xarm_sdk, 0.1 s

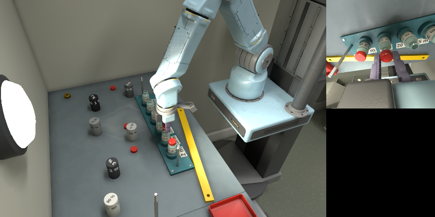R 475 122 105, -4 0 -100, 0 -100 0, 25. Camera 710 698 736, -27 -71 -65, -94 35 0
arm.set_servo_cartesian([475.3, 122.0, 104.8, 179.7, 2.2, -0.1])
arm.set_gripper_position(290)

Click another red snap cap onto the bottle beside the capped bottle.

arm.set_servo_cartesian([475.3, 122.0, 97.8, 179.8, 2.1, -0.1])
arm.set_gripper_position(177)
